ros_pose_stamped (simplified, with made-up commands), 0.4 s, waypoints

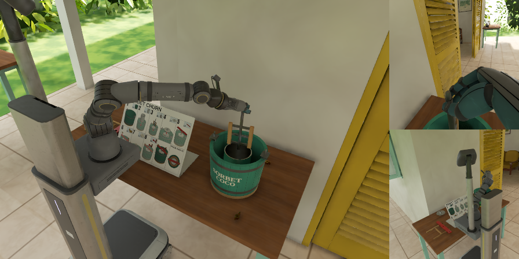R 353 -510 1132, 76 3 -65, 4 -100 0, 6, tips 13 31 104, 18 49 105, 4 49 104. Base. Camera -534 -837 1700, 69 43 -59, 53 -85 1
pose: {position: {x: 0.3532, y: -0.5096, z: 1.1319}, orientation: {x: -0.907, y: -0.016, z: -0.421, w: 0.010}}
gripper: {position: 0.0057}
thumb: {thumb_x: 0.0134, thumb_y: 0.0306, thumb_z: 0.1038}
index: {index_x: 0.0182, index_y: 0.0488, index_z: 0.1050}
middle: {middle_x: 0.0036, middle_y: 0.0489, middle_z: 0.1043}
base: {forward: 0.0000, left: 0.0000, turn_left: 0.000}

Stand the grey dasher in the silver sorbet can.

pose: {position: {x: 0.3532, y: -0.5096, z: 1.1159}, orientation: {x: -0.907, y: -0.012, z: -0.421, w: 0.008}}
gripper: {position: 0.0000}
thumb: {thumb_x: 0.0160, thumb_y: 0.0419, thumb_z: 0.0999}
index: {index_x: 0.0169, index_y: 0.0403, index_z: 0.1018}
middle: {middle_x: 0.0037, middle_y: 0.0468, middle_z: 0.1035}
base: {forward: 0.0000, left: -0.0001, turn_left: 0.000}
